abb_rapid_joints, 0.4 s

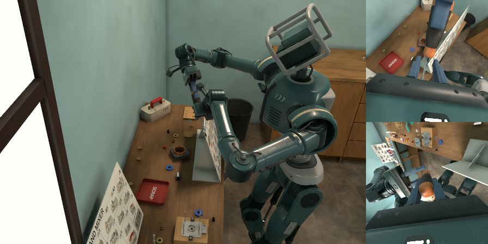R joints 78 51 -56 102 -55 86 -131, 413 -125 432, -19 71 -68, 3 -69 -73, 28. L joints 84 28 -72 115 -94 68 11, 396 -57 380, 13 -61 -78, -97 -23 2, 30. Torso joints 475. Base. Camera 625 1278 1275, -9 -82 -56, -99 10 2
T_ROB_R: MoveAbsJ [77.9,51.2,-56.4,101.8,-54.5,85.8,-131.1], vmax, fine, tool0;
T_ROB_R: g_MoveTo 28.4;
T_ROB_L: MoveAbsJ [84.2,27.5,-71.5,115.0,-94.2,68.5,11.1], vmax, fine, tool0;
T_ROB_L: g_MoveTo 30.0;
Set_torso [474.8];
Set_base [0.0,0.0,0.0];

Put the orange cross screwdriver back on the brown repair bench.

T_ROB_R: MoveAbsJ [77.8,51.3,-56.4,101.8,-54.5,85.8,-131.2], vmax, fine, tool0;
T_ROB_R: g_MoveTo 0.0;
T_ROB_L: MoveAbsJ [84.0,26.9,-72.0,114.7,-95.3,68.2,11.9], vmax, fine, tool0;
T_ROB_L: g_MoveTo 0.0;
Set_base [0.0,-0.2,0.0];
